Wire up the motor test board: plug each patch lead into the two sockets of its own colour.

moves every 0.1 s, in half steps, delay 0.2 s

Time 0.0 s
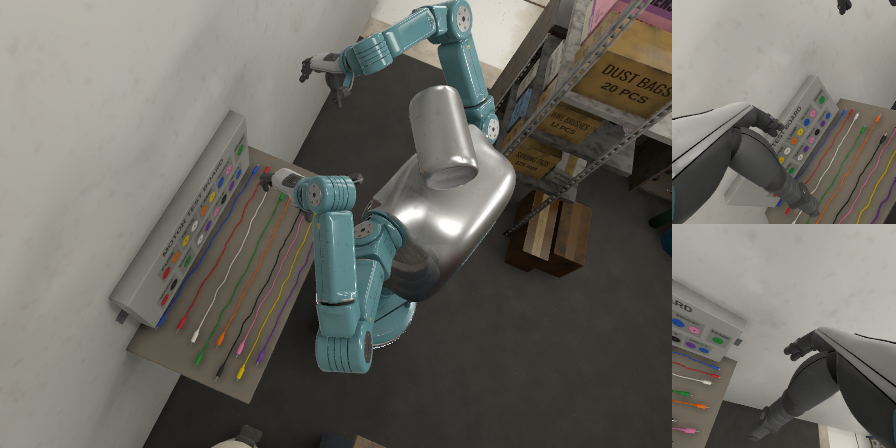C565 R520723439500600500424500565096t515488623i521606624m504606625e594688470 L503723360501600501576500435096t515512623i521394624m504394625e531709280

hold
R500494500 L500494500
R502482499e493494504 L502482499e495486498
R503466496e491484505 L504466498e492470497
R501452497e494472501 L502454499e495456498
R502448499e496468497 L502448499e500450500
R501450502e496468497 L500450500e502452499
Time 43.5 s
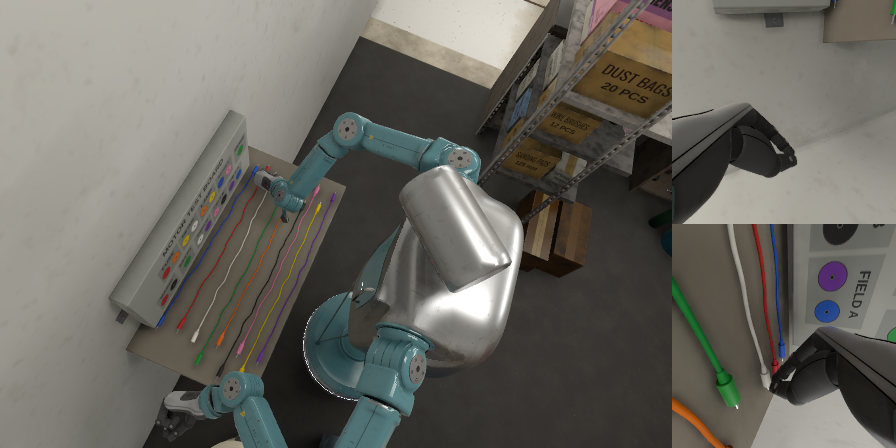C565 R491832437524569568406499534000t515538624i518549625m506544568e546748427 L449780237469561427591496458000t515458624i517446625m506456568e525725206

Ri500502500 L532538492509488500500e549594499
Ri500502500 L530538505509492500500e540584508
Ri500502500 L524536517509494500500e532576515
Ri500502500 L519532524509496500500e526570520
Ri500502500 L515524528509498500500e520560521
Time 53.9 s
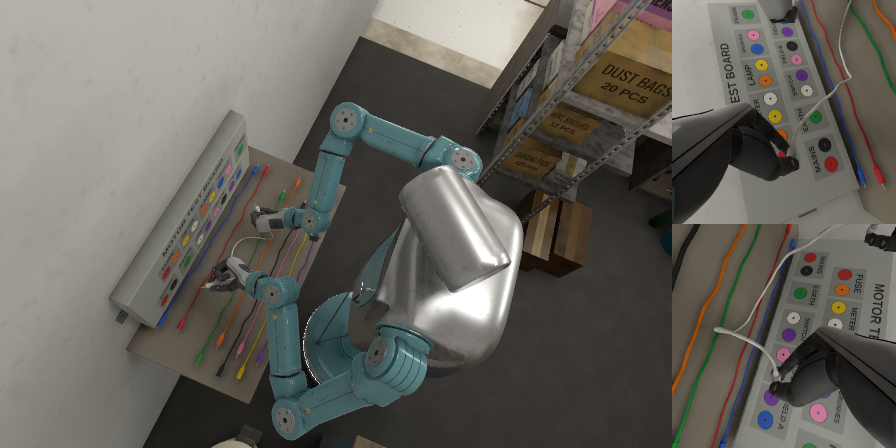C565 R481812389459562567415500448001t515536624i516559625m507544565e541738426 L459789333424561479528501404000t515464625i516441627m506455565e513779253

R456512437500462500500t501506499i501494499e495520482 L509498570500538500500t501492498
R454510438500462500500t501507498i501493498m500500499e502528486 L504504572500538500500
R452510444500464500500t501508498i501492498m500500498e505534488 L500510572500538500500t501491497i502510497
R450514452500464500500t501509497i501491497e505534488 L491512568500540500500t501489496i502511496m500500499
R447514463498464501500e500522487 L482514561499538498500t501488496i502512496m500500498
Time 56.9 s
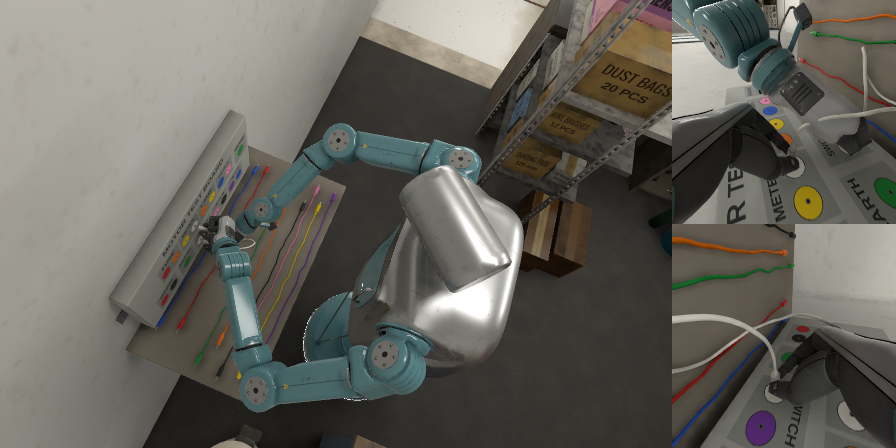C565 R448818369429566526465500406000t515536624i516559625m506545565e538745414 L448792368427563526467501406000t515463624i516442626m507455564e496764266

R493500504 Lt501487496m500500499
R493500504t500511496i501489496
R491500505t500513496i501486495
R492500506t500515495i502484494
R492500506t501517494i503482493
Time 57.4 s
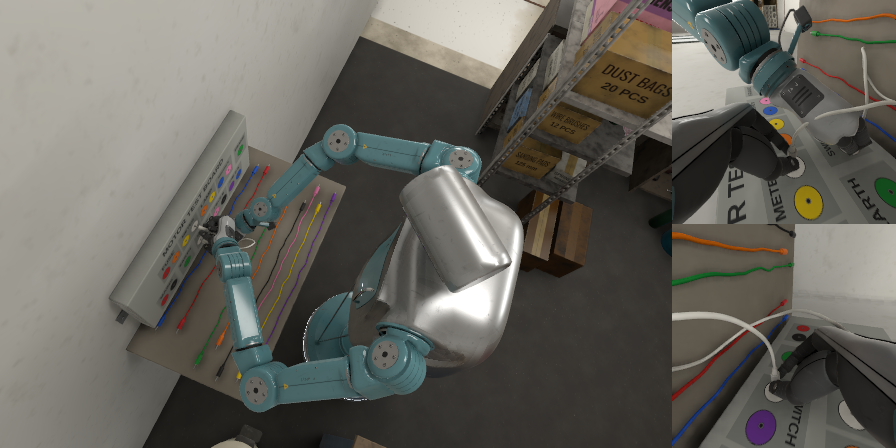C565 R447818369429566526465500406000t515537624i516558625m506545564e537745414 L448792368427563526467500406000t515464624i516442626m507455563e496764266

R490500507t501520492i503481492m500501499
R489500508i504480492
Rt501520492
R490500507i503480491 Lt500490497i501510497
R494502505 Lt500491498i501508498
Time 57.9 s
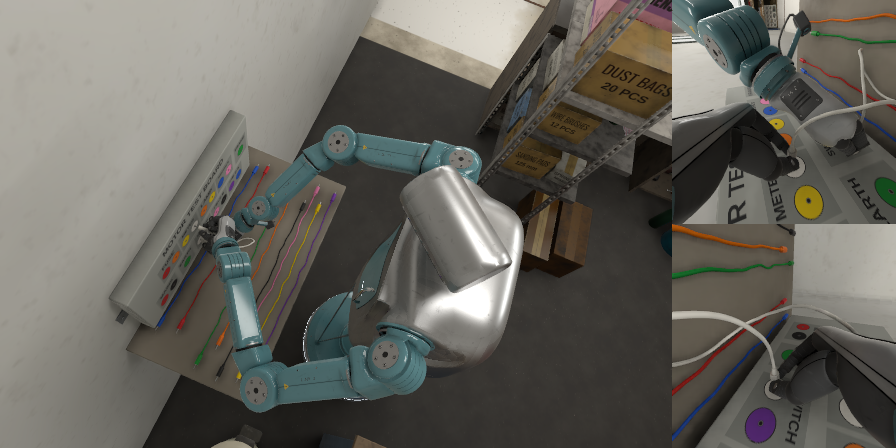C565 R446818370429566526465500406000t515538623i523557625m506545563e537745413 L448792368427563526467500406000t515464624i516442626m507455563e496764266

Lt500490497i502510497
Rt504517493i495479490 Lt500488496i502512496
Lt500487496i502513496
Rt506517494i496479490 L500502500t501486495i502514495
L507500496
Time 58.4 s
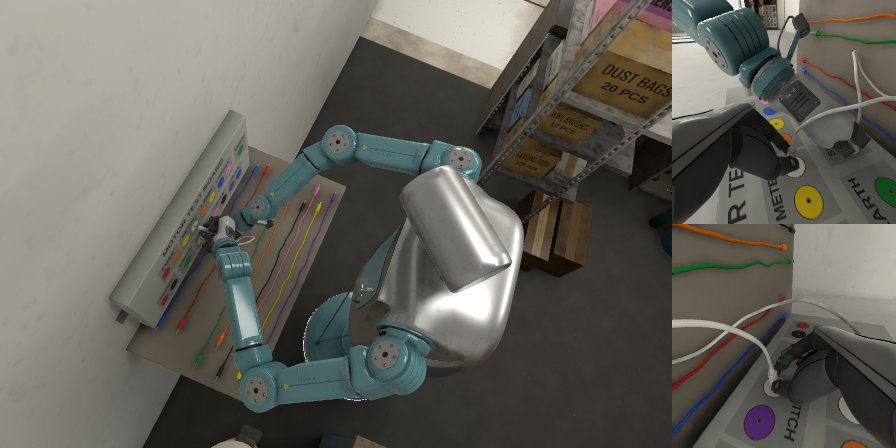C565 R446818370429566526465500406000t514540623i523557625m506546563e537745413 L448792368427563526467500406000t515464625i516442626m507455563e496764266

Rt507517493 L515500494t501488496i502512496
L517500493t500492498i501509498
Rt506518492i501481491 L513502495t500493498i501507498m500500501
Lm500501502
hold
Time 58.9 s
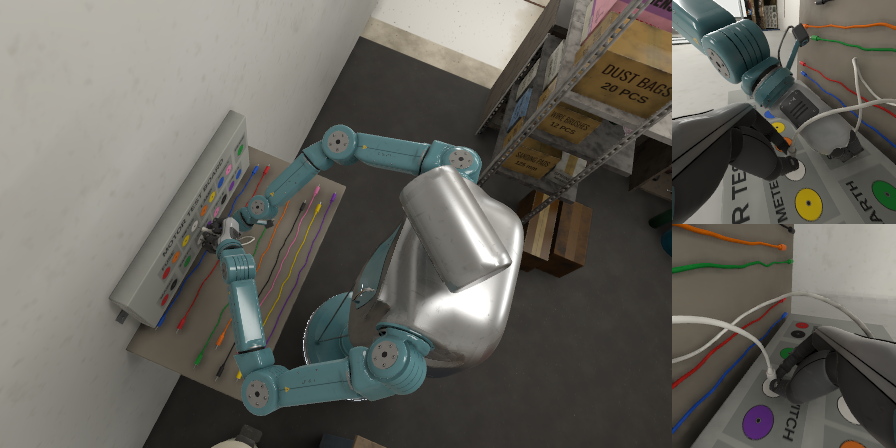C565 R445817370429566526465500406000t517540623i519556625m506546563e537745413 L452792366427563526467500406001t515464625i516442627m507455563e497766264

L498500501m500500502
hold
hold
hold
L499500503
hold
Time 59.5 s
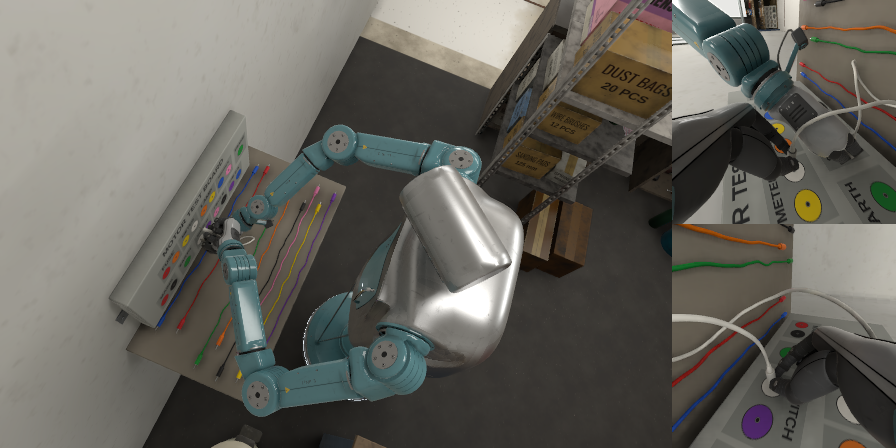C565 R445817370429566526465500406000t517540623i521556625m506546563e537745413 L452792367427563526467500406000t515464625i516441627m507455565e498766264

hold
Rt504517494i499480491 L498502501
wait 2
L495504503499502498500
Rt505517493 L490506503497502495500
L487506505496504493500
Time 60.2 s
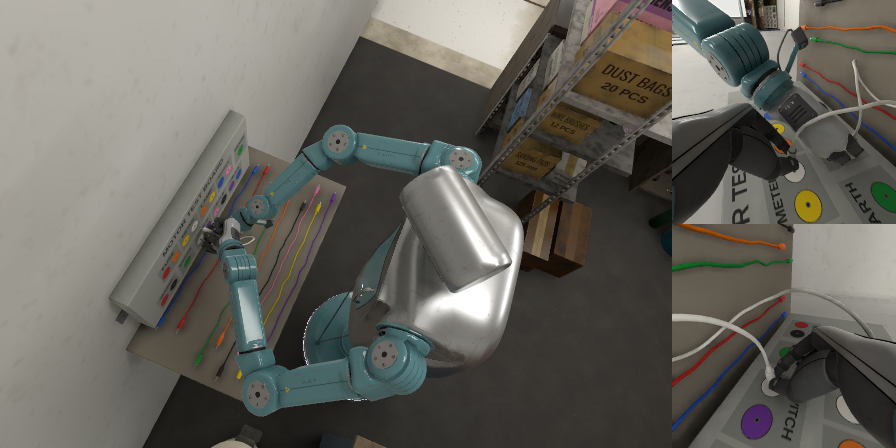C565 R445817370429565526465500406000t518540623i522556625m506546563e537745413 L451792367427564526466500406000t514464625i516441627m507455565e497765264

L487506505496504493500
L487502505
Ri499479490 L488500504
L488500504
Ri500482492 L491500505
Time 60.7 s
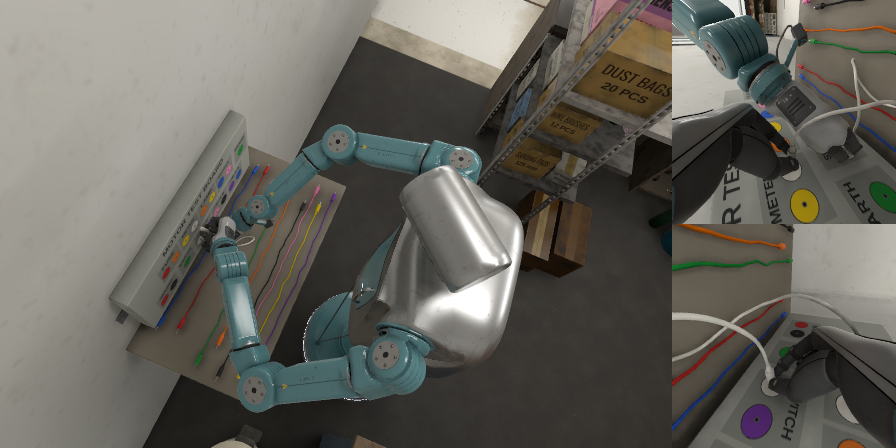C565 R445817370429565526465500406000t518540623i519555625m506546563e537745413 L449793368430567527464500407000t514464625i516441627m507455565e495763266

Rt504515494i502489495 L493502504
Rt504516493i502488494
Rt504518492i503485493
Lt501491497i502509497
Lt501489497i502511497
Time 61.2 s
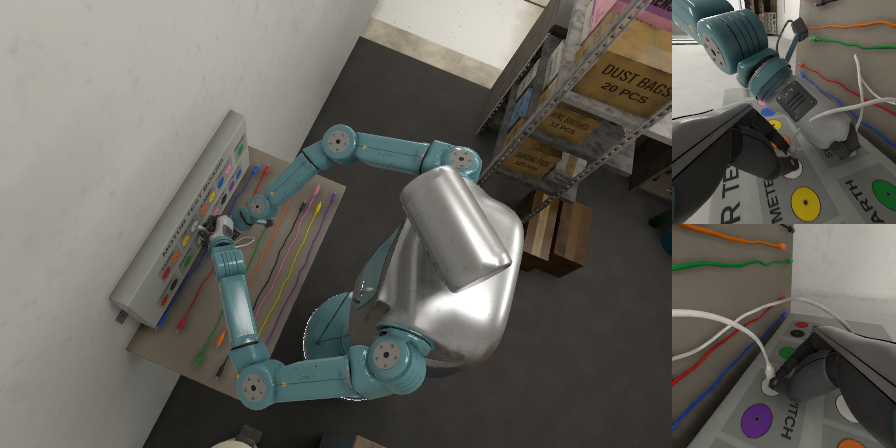C565 R445817370429565526465500406000t519541623i517554624m506545563e537745413 L448793368430567527464500407000t515464625i516441627m507455565e495762267

L496502500t501485495i502515495m500500499
Rt503515494 L492502502t501488496i502512496m500500498
Rt499511496i501487495 Lt501486495i502514495
Rt499512495i501486494m500499501 L492500502t501484494i503517494
Rt499511496i501487495 L490500503t501481493i503519493m500500499
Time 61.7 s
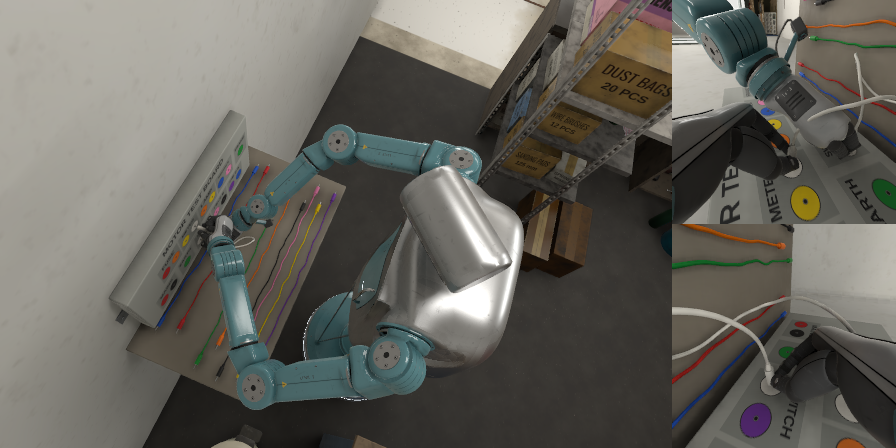C565 R445817370429565526465500406000t518544622i518554624m506545563e537745413 L447793368430567527464500407000t515463624i516442626m507455564e495762267

Rt500506498i501492497m500499502 L488500504t502480492i504521492
Rt500501500i501496499m500500502 L488500502t502478491i504523491
Rt499498502i499504501m500499511 L488502502t502477490i502524489
L488502504
Rt500500502 L486500503
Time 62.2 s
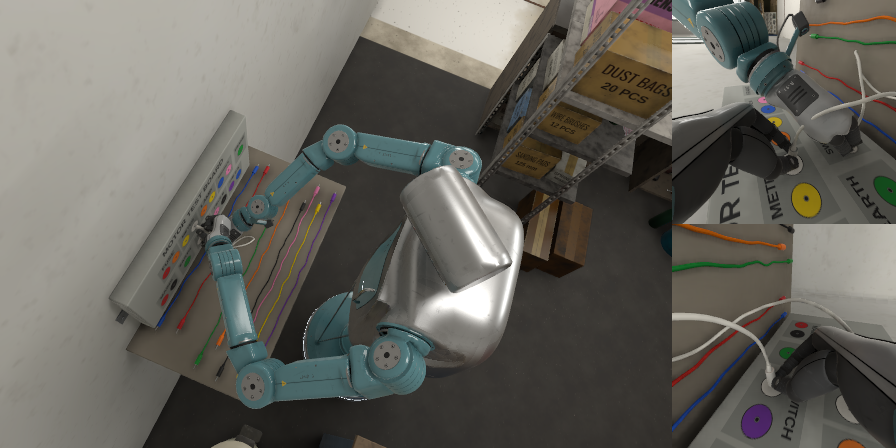C565 R445817370429565526465500406000t515542623i516556625m506543570e537745413 L446793369431567527464500407000t515462624i516442626m507455563e494761268

Rt502502499i501495499m500500502 L485500501
Rt502504498i501493498m500500498 L488500502
Rm500500497
Rt502505498i501493498
Rm500500498
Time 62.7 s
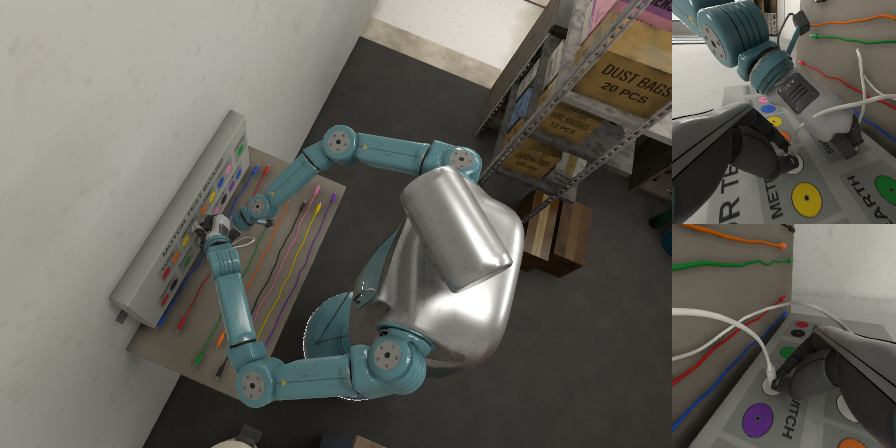C565 R445817370429565526465500406000t514542624i516556625m506543572e537745413 L446793369431567527464500407000t516462624i517441626m507455563e494761268

Ri501495499 Lt501481493i502521492
R498506501t500502499i500498499m500500499 L489502501t500492497i500509497
R500504500t500499500i500501500m500500501 L492502502t500501500i500499500
R500502500t500499500 L494502501t500501500i501499500
R502502499t501498500i500502500 L498502501t500502500i501499500
R511508494501500502500t501497500i500503500 L510502497501500502500t500502500i500499500
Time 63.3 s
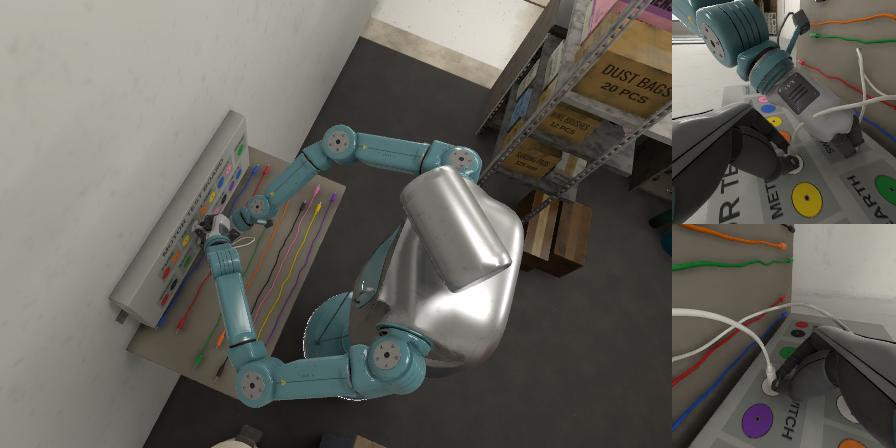C565 R445817370429566526465500406000t514540624i516557625m506543572e537745413 L445793369430567527464500407001t516464624i517439627m507455563e494761268

R521516489503502505500t501496500i500504500 L520502494503502505500t500503500i500497500
R528516488501504506500 L523504492502502508500
R526508489501504506500t501499500i499502500 L522504491502502508500m500500501
R516502492i499501500 L515502494503502505500i499500499m500501505
Ri500499500 L507502496t500501500i499502499m500502507
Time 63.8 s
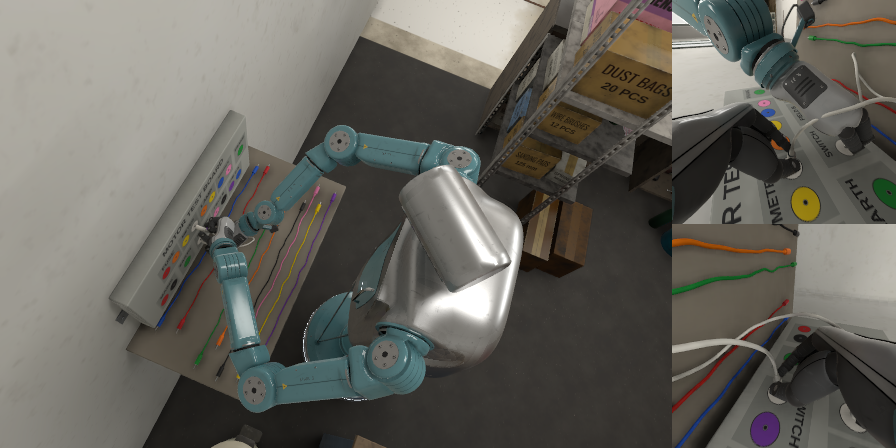C565 R450819368427563528463500407002t514535624i516561625m506544572e540749416 L449793368428563528463499407006t516467624i517436627m507455563e496764265

Rt500498500m500500501 Li499502499m500501507
Rt501497500m500500502 Lt499501500m500500505
Li499501500m500499503
Rt501500500i500499500 Lt499499500i499502500m499500503
Rt500503500i500496500 Lt500496500i500505500
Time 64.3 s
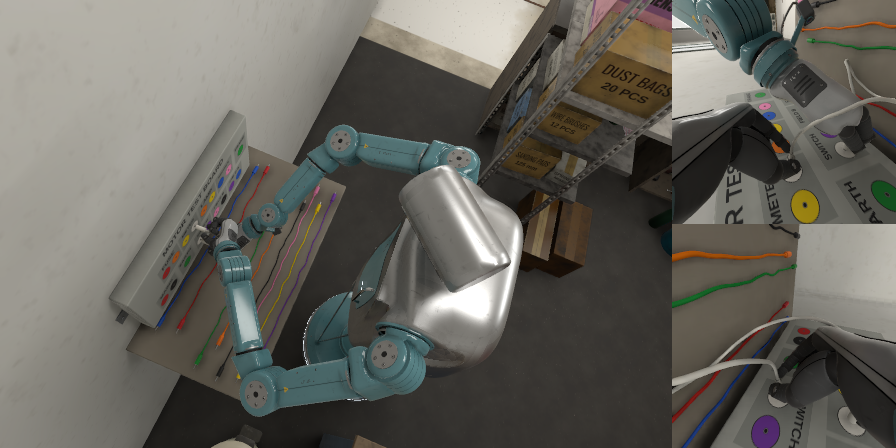C565 R451819368427562529463500407004t515533624i516561625m507543573e540749416 L450793367427562529463500407005t515468624i516438626m507457572e497764264

L501498502i501506500
R499500503t500503500i500496500 Lt500496500i501506500
Rt500503500i500495500 Lt500496500i501506500
R498500501i501495500 Lt500499500i500503499
R498500501i500501500 L498500501t500495498i501507497m501500498
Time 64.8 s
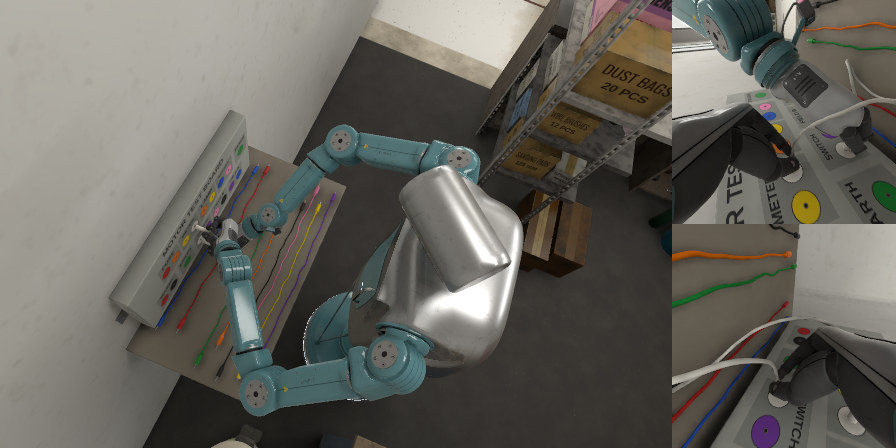C565 R451819368427562529463500407000t515537624i516556626m507543574e540749416 L450793367427562529463500407000t515464624i516444627m506457574e497764264

Rt501503499i501495498 Lt500494498m501500497
Rt501508497i502491496m500500497 Lt500492498i501507498
R495500503t501512496i502486495 L494500501m500500497
R489498506m500500497 L489498501m500500497
R485498510m500500497 L482496500m500500497
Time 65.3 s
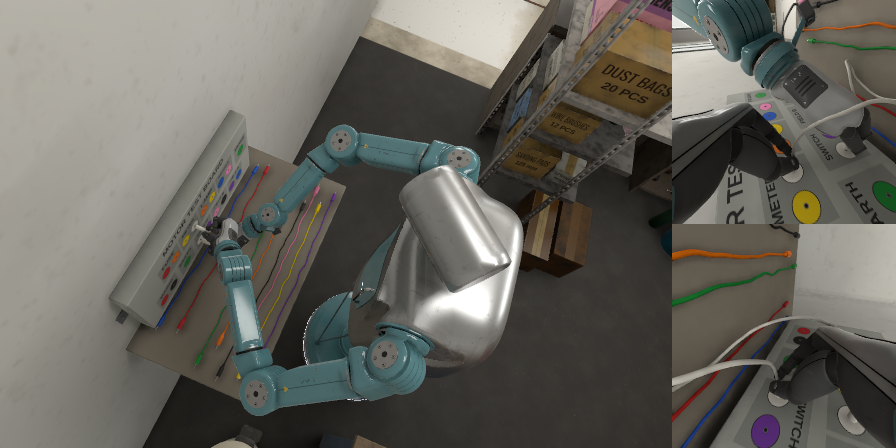C565 R451819368427562529463500407000t516538624i517554625m507544571e540749416 L450793367427562529463500407000t515463624i516446626m507457571e497764264

R477496517m500500497 L476496501m500500497
R472496524501502502500m500500497 L468498503
R469498527m500500497 L464498505m500499499
R471500526 L465500502
Rm500500497 L469500501i501508498m500500501
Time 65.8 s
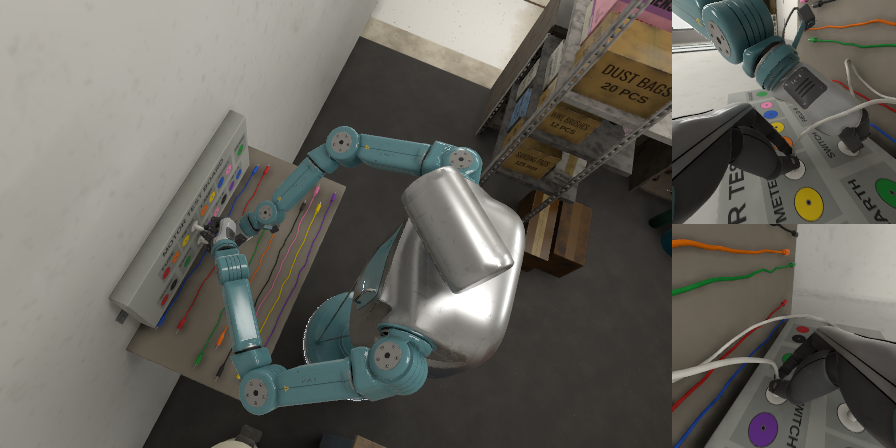C565 R449819368427563527464499407000t517538624i516554625m507544567e540749415 L449792368428563530462501408000t518463624i517445626m507456567e495763265

L469500501500498504500t498494498i501508497
hold
Rm500501498 Lt499496499i501508498
Li501507498
hold
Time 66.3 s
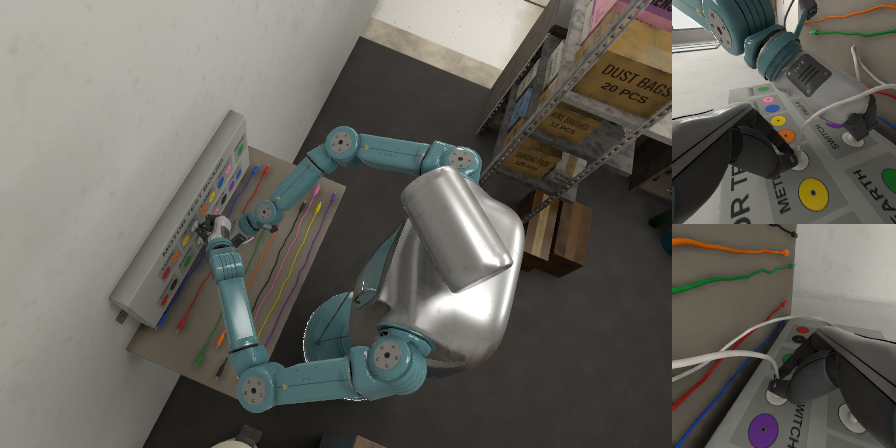C565 R449819368427563527465499406000t517538624i516554625m507544564e539749415 L446791368427561530462500407000t516459623i516447626m507456568e494762266

R474498527 Lt500495498i501508497
R489496517t499509497i502491497m500500501 L505506497t500496499i501503499m500500501
R507494505t498502499i500499499m500500502 L522498491496498497500t500502500i500495500m500500504
R538482500499508498500t498496500i499506500m500499506e505474531 L541488474497496495500t499506500i498487501m500500506
R572470503497510495500t499494501i499507500m500499510e510458549 L551480455498492492500t500507500i498485501
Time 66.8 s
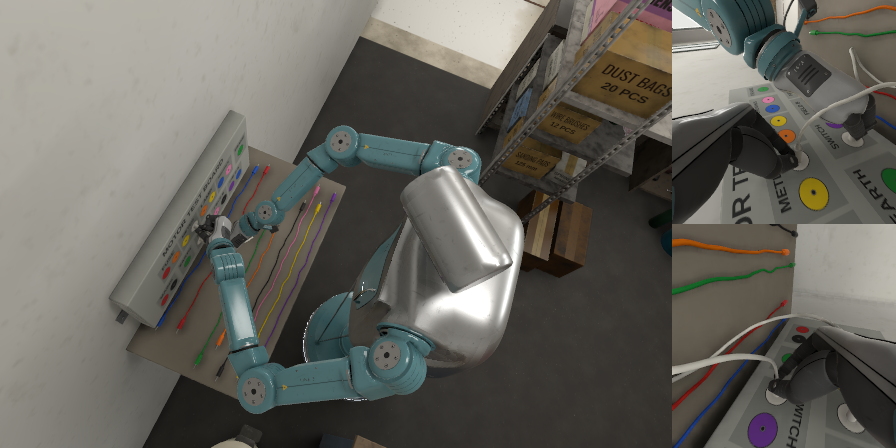C565 R449818368427562528463499407000t517538624i517555626m507545564e540749416 L447790367427562529463500407000t516461624i517450625m507457569e495762264

R580472533496510493500i499506500 L535488434498490492500t500505500i499492499
R565484568496508493500i500503500 L507508419498490492500
R551494593496508493500 L486522413498492492500
R546498600496508493500 L479526412498492492500
R545496598496508493500e556474563 L478530415498492492500
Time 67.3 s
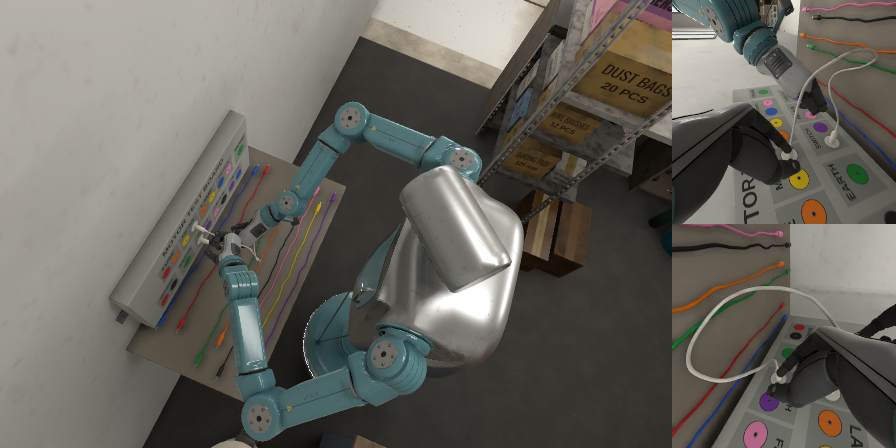C565 R468813383434568532455499411006t515532625i516562625m507544574e548741433 L452791347430568522471501404005t515468624i516439625m507456574e499762248

R545496598496508493500 L475538418498492492500
R543502599496510493500 L470548425498492492500
R539508601496510493500 L469558433498492492500
R535518601496508493500 L468566442496490493500
R530526601498508492500 L467572450496490493500
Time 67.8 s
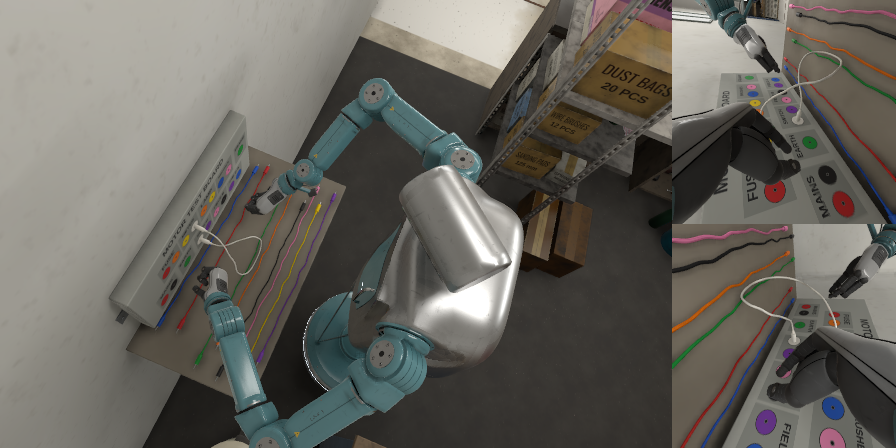C565 R478814407440572535449498414006t515532625i516562625m507544574e565736449 L446801328433572516477501403005t515468624i516439625m507456574e504757235

R525534600498510492500 L466574452498492492500
R521538600496510493500 L465574455498492492500
R519536592496508493500 L470566459498492492500
R518532581497506495500 L476554467497494495500
R513524559498506496500 L481540476498496496500
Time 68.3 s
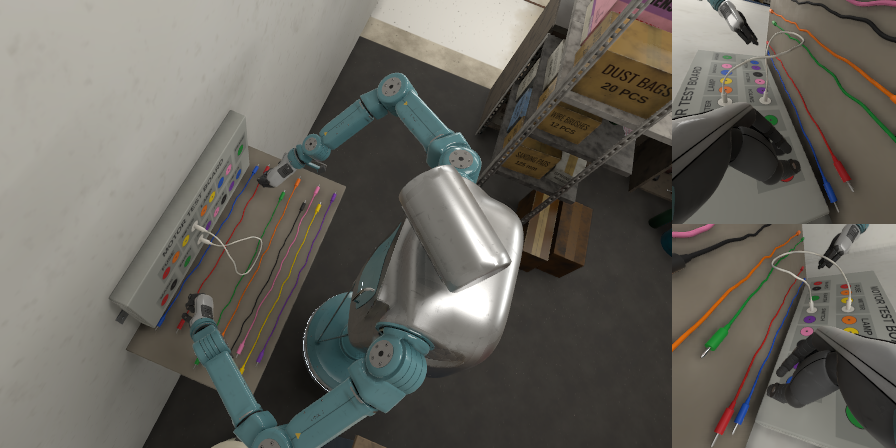C565 R485822433448577537442500418006t515532625i516562625m507544574e576739454 L438821315437577510485500401005t515468624i516439625m507456574e505759235

R509516538498504496500 L487528484499496498500
R504508521 L493514490
hold
hold
hold
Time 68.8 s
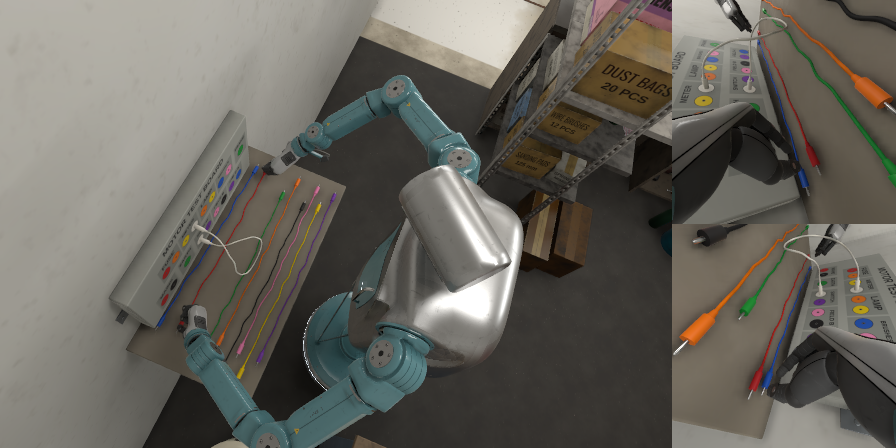C565 R488826443451579537440500420006t515532625i516562625m507544574e579741454 L435827311438578507488500401005t515468624i516439625m507456574e505760237

hold
hold
hold
R499500498
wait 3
R493510504t500506500i500496500 L495510503t500496500i500503500
R486520507 L487522505499500498500i500504500
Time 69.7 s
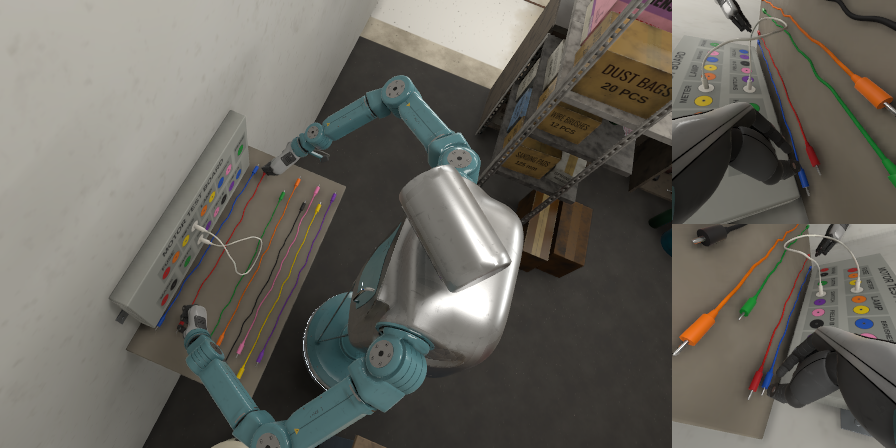C565 R487826443451579537440500420006t515532625i516562625m507544574e579741454 L435827311438578507488500401005t515468624i516439625m507456574e505760237

R481528508i500495500 L481528508t500496500
R480530508t500503499i500498499 L479528507t500499500i500501500
R483530507t500507498i501494498m500500499 L483530507t500495499i501505499m500500499
R489526506t500501500i500499500m499500500 L488528504t499500500i500501500m499500500
R505516497t500505498i501496499m500500499 L505518497t500496499i501504499
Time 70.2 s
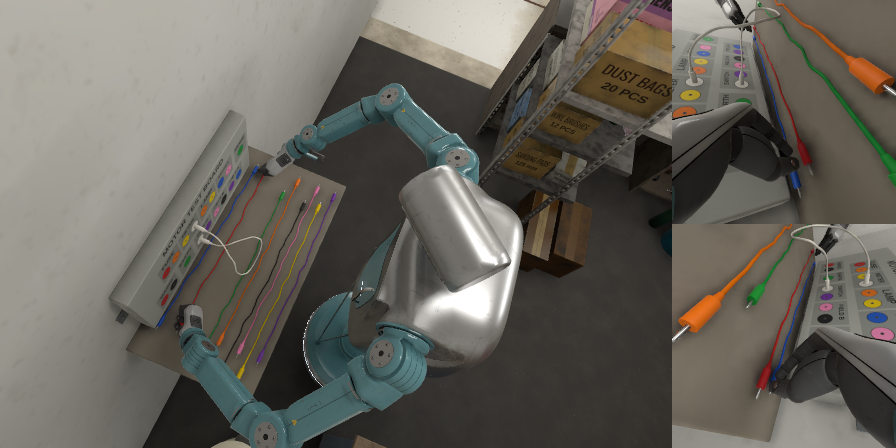C565 R483834445451579537440500420000t515541624i516555624m507544573e575748450 L430834313439579507488500401000t515462624i516445625m507456573e503764244

R524508490t501508497i501492497m500500497 L524508490t501492498i501507498m500500497
R537504485t503510496i502489496 L536504486t503489497i502511496
R539504484m500500497 L540504486
R534504487m500500497 L536504486t503492497m500500497
R528504490m500500497 L528504490i501509497m500500497e506488477
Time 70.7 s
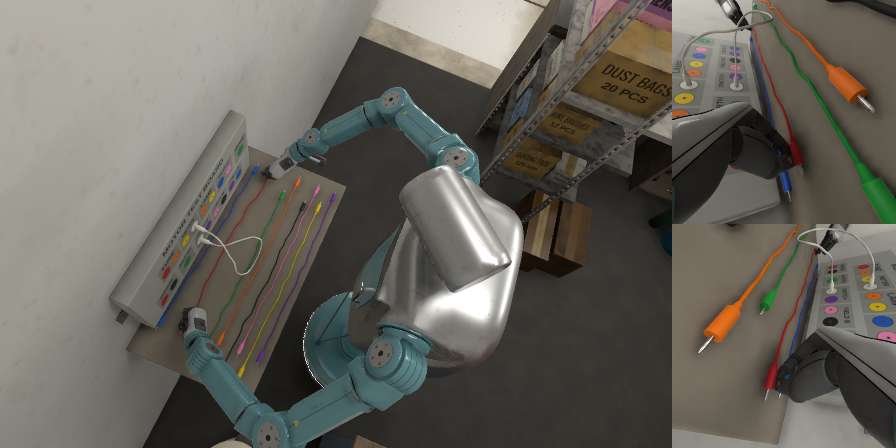C565 R489834442450578537440500420000t513543622i517553624m506544570e579749451 L436835311439579507488499401000t513458623i517448624m506456571e506764240

R519504492m500500497 L517504493i501508497m500500497e502492487
Rm500500497 Lm500500497
Rm500500497 Lm500500497
Rm500500497 Lt503494498i501507497m500500497
R500502500i501492497 L503502501i501506498
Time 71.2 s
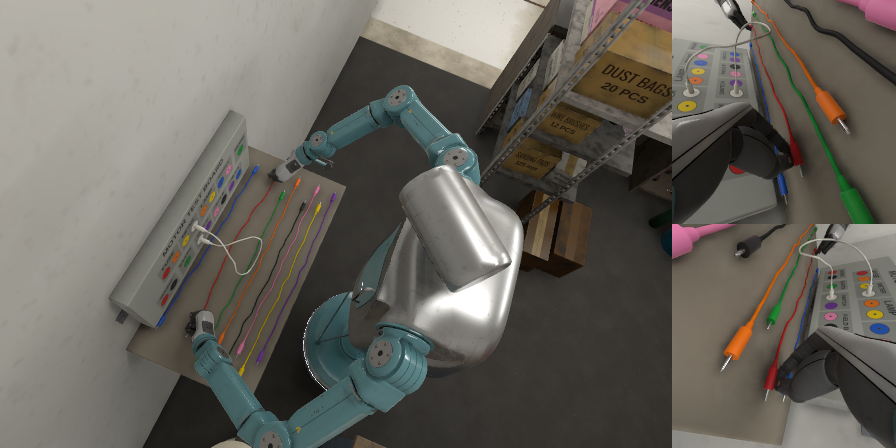C565 R491834441450578537440500420000t513543622i517553624m507544566e582749452 L439835310438579507488500401000t512457622i517448624m506456566e506762237

R487492500t503503499i500496498m500500501 L493494513502502504500t503498500i500503499m500500501
R468482503t503495501i500503500m500500502 L482484525502502508500t503505501i500496500m500502504
R450470504500502500500t502490502i499508501m500499508 L469472536503502514500t502509502i499491501m500500507
R445466504t501490502i499508502m500499505 L467468540504502516500t502509501m500500506
R456470503501502497500t500493501i499506501m500500503 L472472533502502512500t500506501i499494501m500499504
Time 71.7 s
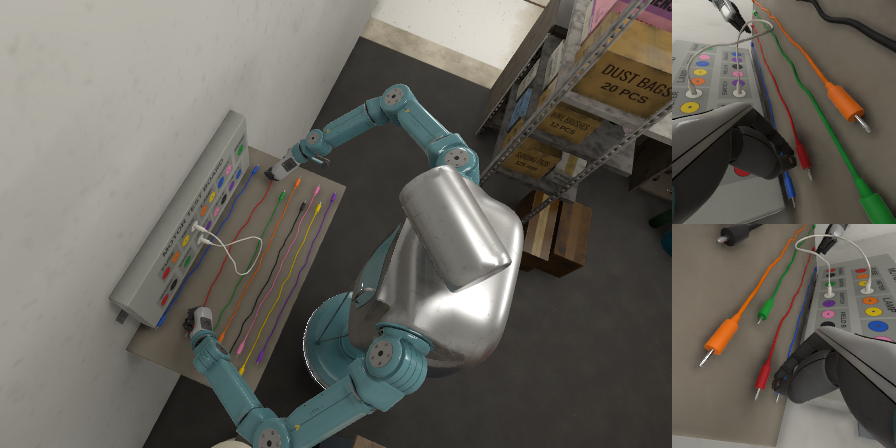C565 R484830442451579537439500420000t515537624i516558625m507543569e577746452 L434831316433574509487500401000t515464624i516442625m506457570e505763240

R470480502m500500502 L482482521500502509500m500500502
R485490501500502500500 L491490509t500501500m500500502
Rm500500502
Rm500500502
hold
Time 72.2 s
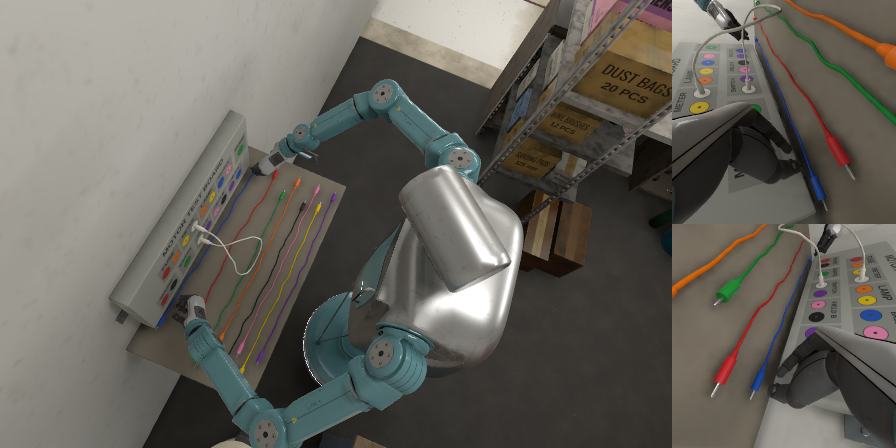C565 R479827442452579538438500421005t515532624i516561625m507543573e570741450 L431828319430570510486500401005t515468624i516439625m507457574e503764243

R498502501t500503500i500498500 L498502501t500497500i500503500
R493508504t500505500i500496500 L489510506501500502500t500495500i500505500
R488516506t500505500 L481518510t500495500
R483522507t500504500i500496500 L474524511t500498499i500502499
R481522508t500503499i500497499 L473524509500498500500t500494498i501506498m500500499
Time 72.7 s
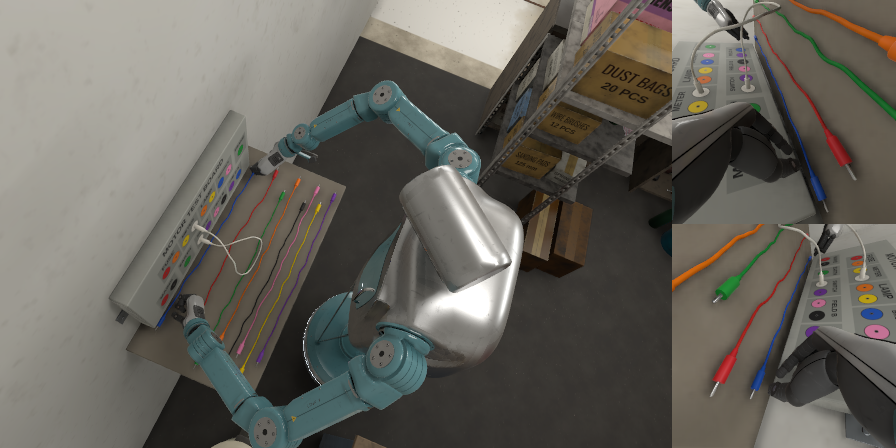C565 R477829443452579538439500421000t515537624i516558625m507543574e569743449 L428830321429570511486500401000t515464624i516443625m507457574e502764246

R483524507t500501500i500499500 L477524508t500499500i500501500m499500500
R486524507t500502499i500498499 L488524504t500496499i500504499m500500499
R495520503t501507498i501494498m500500498 L508516498t501493498i501507498m500500497
R504514498t500500501i500500501m499500500 L526506489t501490496i502510496
R516508492t501501500i500500501 L536502483t501491497m500500497e499478460
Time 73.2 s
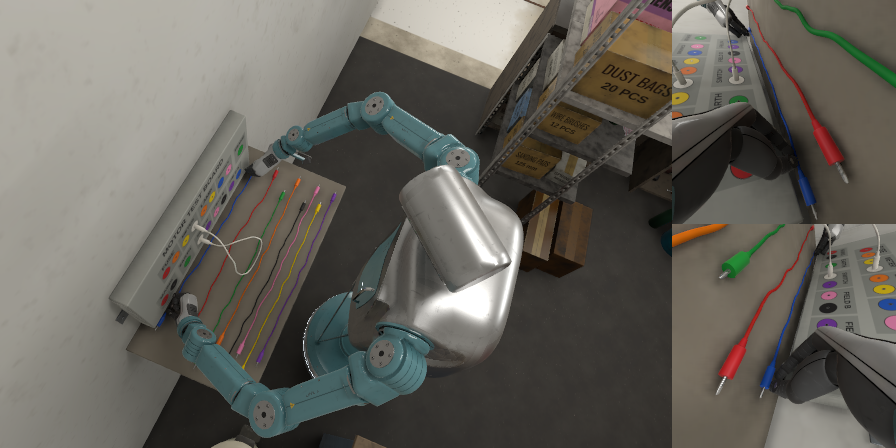C565 R474834445452579538438500421000t515541623i517553624m507543573e565749444 L426835322429570510486500401000t516459623i517448624m506457572e502768252

R528506488t502505498i501495498m500500499 L540500486m500500497e505484461
R532506488t503509497i502489496m500500497 L538500487i501508497m500500497e520502465
R535506489t503505499i501493498 L536500488t500495498i500505498m500500497
R530506489t503505499i501493498m500500497 L532500488t499504502i499496502m500500506
R524506490m500500497 L526498489t500501500i500498500m500500505
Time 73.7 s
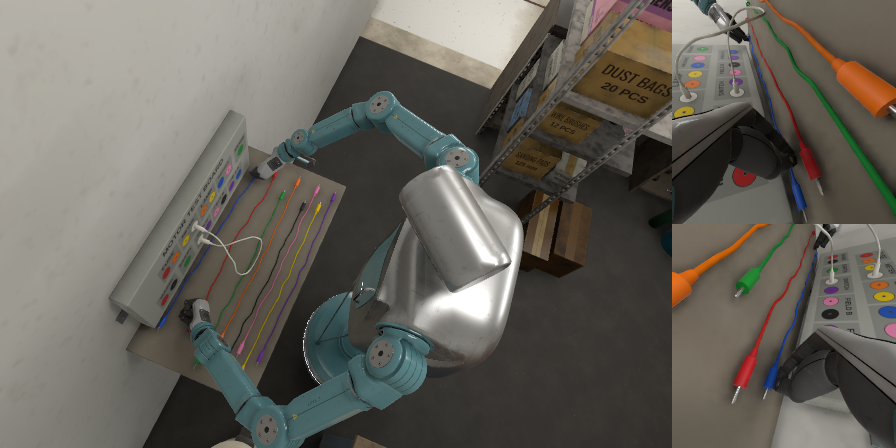C565 R479834442452579538438500421000t513543623i517553625m506543571e570749447 L435836318429570510486500401000t515459623i517448624m506456568e506767243

R515506494t503503499i501495498m500500497 L517500493m500500502
R510508497t502501500i500497499m500500497 Lt500502501i500498501m500500502
Rt501496501i499503501m500500503 L500500500t500502501i499498501m500500502
hold
Rm500500503
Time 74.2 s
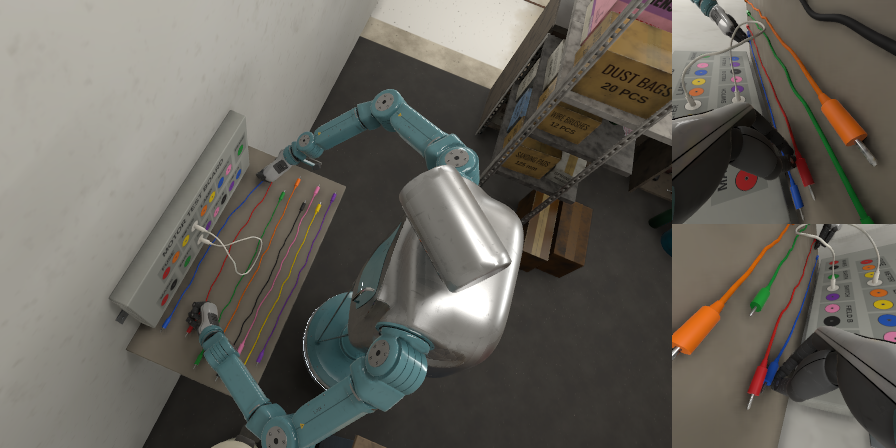C565 R482835441452579538439500421000t514540624i516554625m506543569e573749449 L438835317429570510486500401000t515462624i516444625m506457574e510769240

Rm500500502
Rm500500502
Ri500502500m500500502 L498498501
Rm500500502 L495488503
L488480502
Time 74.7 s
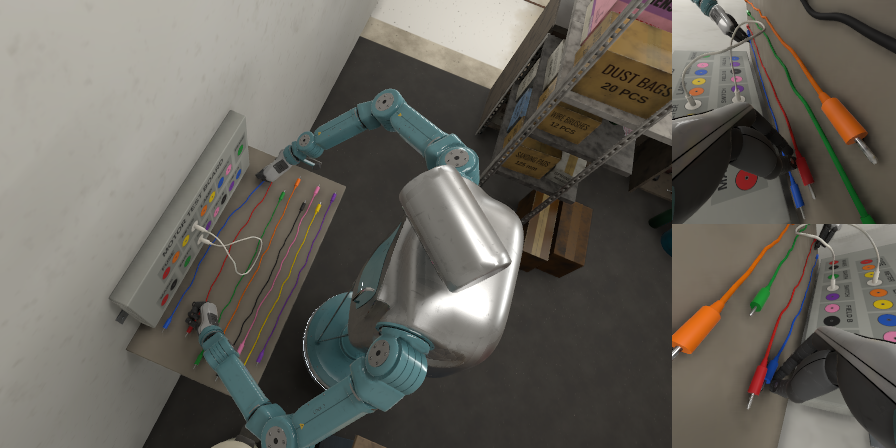C565 R482835441452579538438500421000t515539624i516555625m506543573e573749449 L438835317429570510486500401000t515462624i516444625m506457574e509769240

L479480499498500496500
Ri499502501 L475486495499500494500
L470490491498500492500
L469496489498500492500
L468496490500500491500
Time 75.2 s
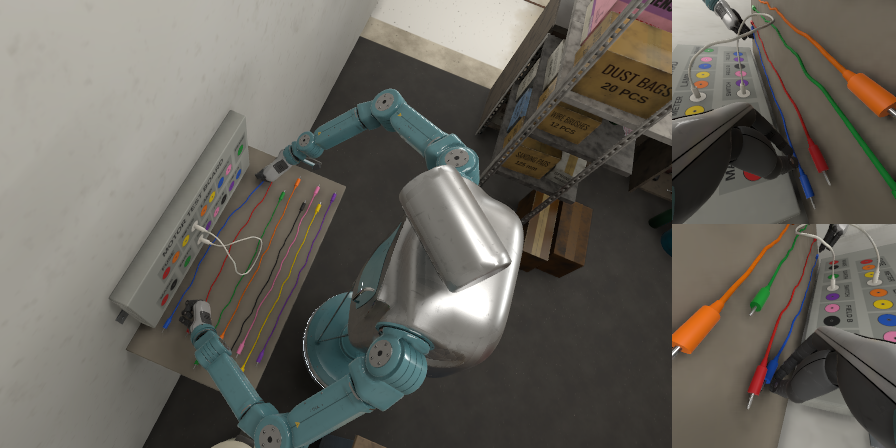C565 R482835441452579538438500421000t515539624i516556626m506543574e573749449 L432831315432573509486500401000t515462624i516444625m506457574e505764241

L468498490500500491500
L468496490498500492500
L470500491498500492500
Ri500501500 L472508494499500494500
Ri500500499 L473516500500500496500
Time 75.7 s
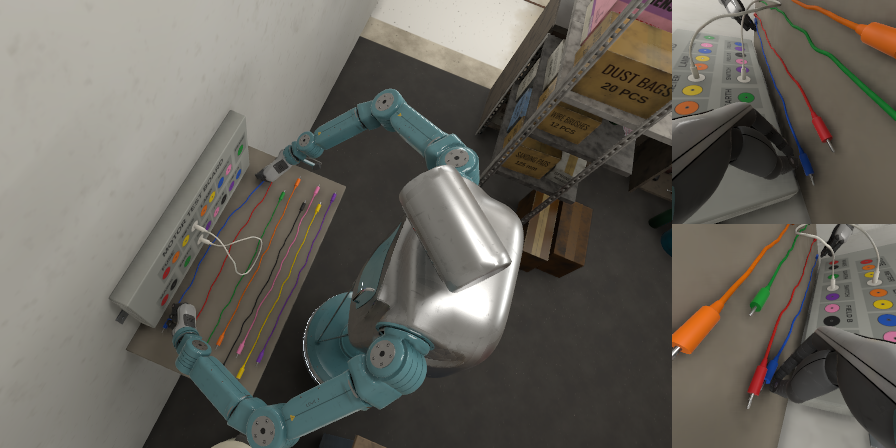C565 R482835441452579538438500421000t515539624i516556626m506543574e573749449 L425831313437577509486500401000t515462624i516444625m506457574e501763246

L475520504
L484522504
L502518499
Ri500500501 L517510493
Ri500499501 L528506490t501500500
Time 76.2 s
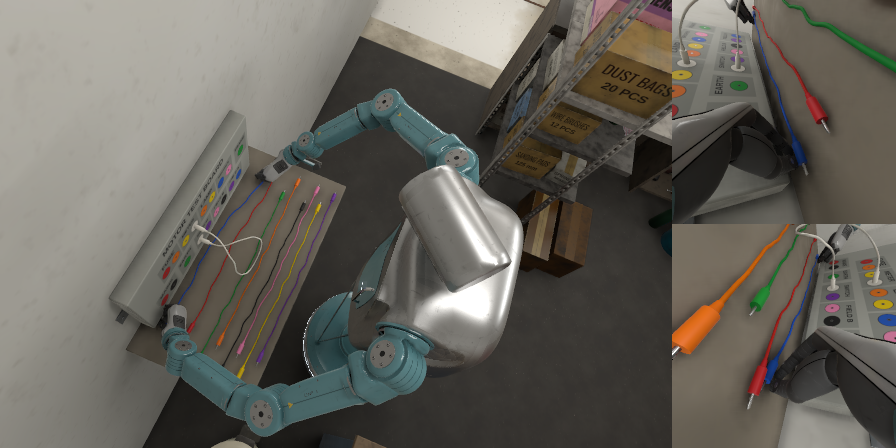C565 R482835441452579538439500421000t515539624i516556625m506543574e573749449 L421835313439579509486500401000t514462624i516444625m506457574e500766254

L532506488
L530506489t504500500
L524506490t505500501i500501500
L517508493
Lt506501501
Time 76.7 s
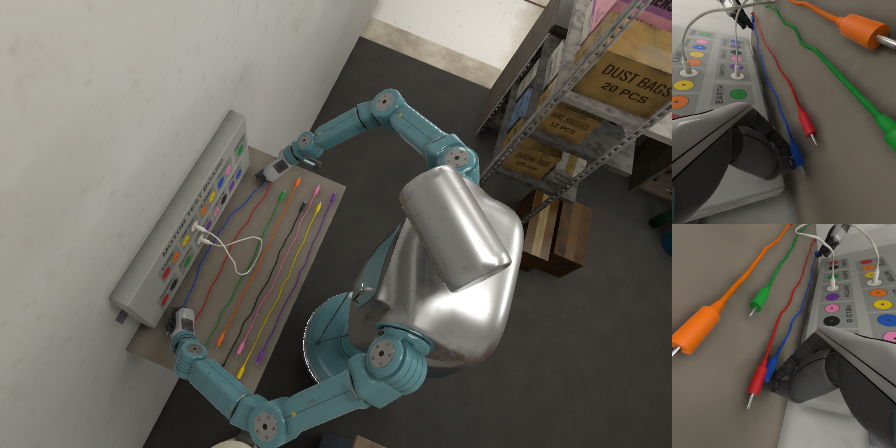C565 R482835441452579538439500421000t515539624i516555626m506543574e573749449 L426834311438578509486500401000t512461624i516443626m506457574e503765246

Ri500500499 L507512496
Lt506501500
Lt506501500
Lt507501501
Lt507501501i500502500
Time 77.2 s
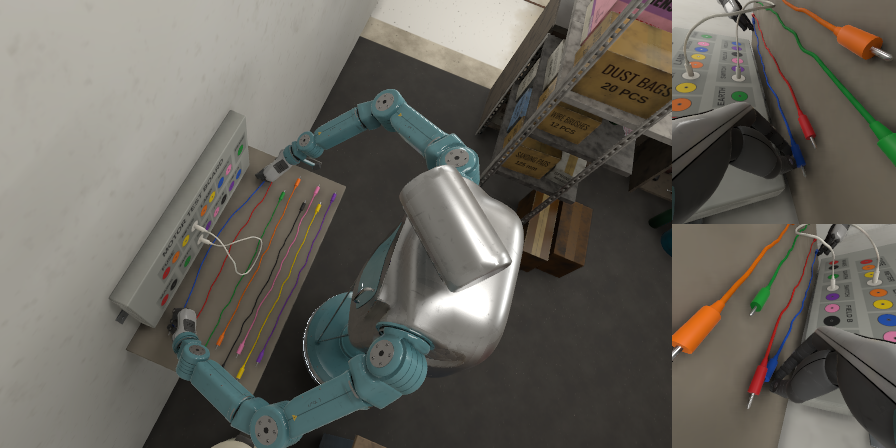C565 R482835441452579538438500421000t515539624i516555625m506543574e573749449 L427834311438578509486501401000t513461624i516444626m506457574e503765246

hold
R500500500500502500500t500496500i499504500 L505514497498500496500t508504501i500499500
R499496498500508500500t500490500i499511500 L505510497496492497500t508511500i499492499
R497492499502516499500i499510500 L505508497497484499500t508514500i499489499
R495488498503522501500i499506500 L504504498499480498500t508515500i499488499
R495488498503526501500 L504500500499476498500t508514501i500495500
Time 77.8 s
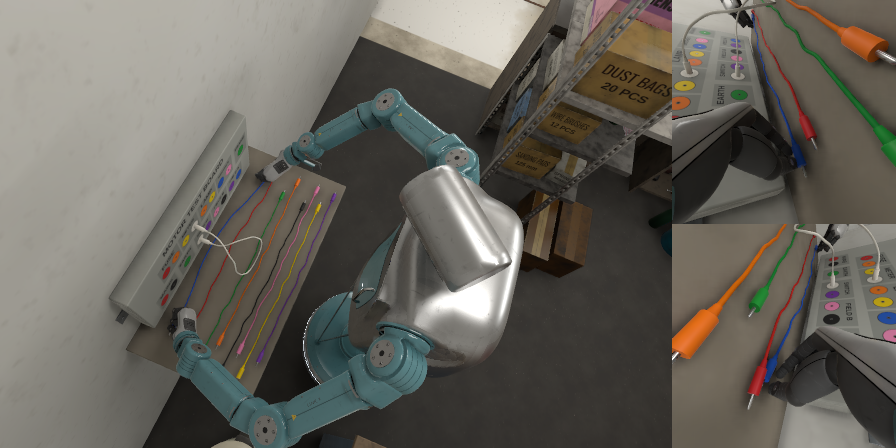C565 R482834441455579542432501426009t515530624i515564625m506543574e573749449 L427834311438578503494499400005t515467623i515437625m506456574e502763245

R496488497503530501500 L508496503500474500500t507512501i500499501
R500488496503534501500 L509492504501470502500i500502501
R503488494503536501500 L505490502499466503500t503503500
R507488492504536503500 L506490499499462503500t500500501
R507488492504538503500 L508490498500462504500t495494501
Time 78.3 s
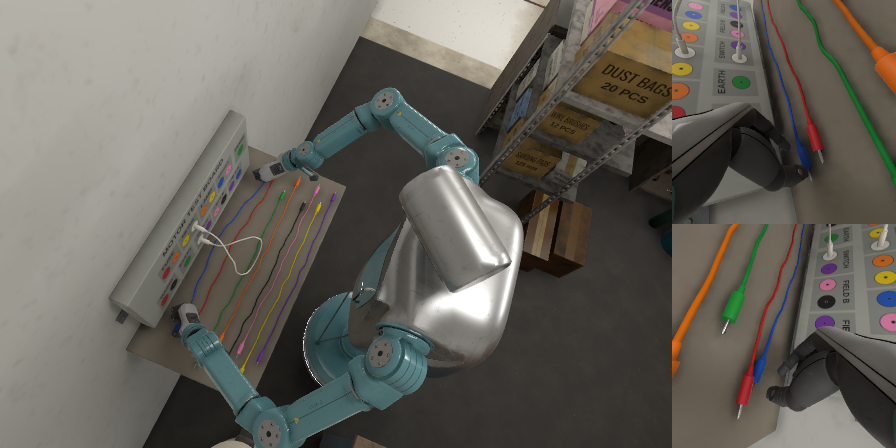C565 R482831441467578554415502447010t515529624i515565625m506543574e572749448 L428832311438578488517498401019t522480624i515434626m506457574e507769244

R507490492503538501500 L510490497500462504500t494493500
R507490492504538500500 L510490497497464504500t495494500
R508490494504538500500e477508483 L510490497497464504500
R510490493503538501500 L511490499499464503500t499498500
R508490494504536503500 L512492498499464503500
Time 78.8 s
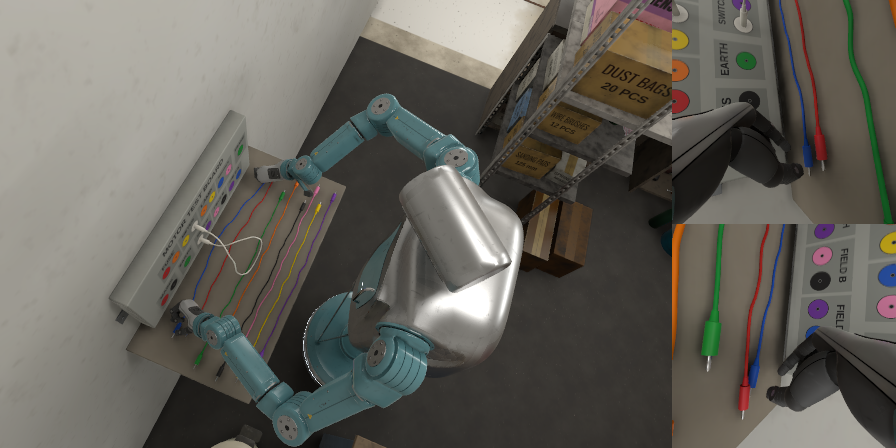C565 R485828439487575564402502479010t515529624i515565625m506543574e569752445 L431830310444576467548498413012t516473625i515435626m506457574e517781251

R508490494505536502500 L509492500497466504500e512520536
R504492495504538500500 L503494501497466504500
R498494496503538501500 L496496505499464503500
R490498498503538501500 L489502506499464503500
R485500501504536500500 L486504507497466504500
